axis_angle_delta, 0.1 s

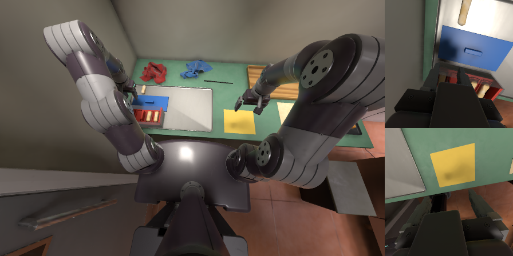R 338 -238 218, 0 0 -100, 0 -100 0, 94. L 419 406 132, 0 10 -100, 5 -99 -10, 45. Base. Camera -2 6 779, 36 3 -93, 8 -100 0

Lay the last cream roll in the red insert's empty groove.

right position: 0.0 0.0 0.0
left position: 5.5 -0.1 -0.3; rotation: -0.88 -0.39 -0.26 2.2; gripper: 4.8
base: 0.0 0.0 0.0
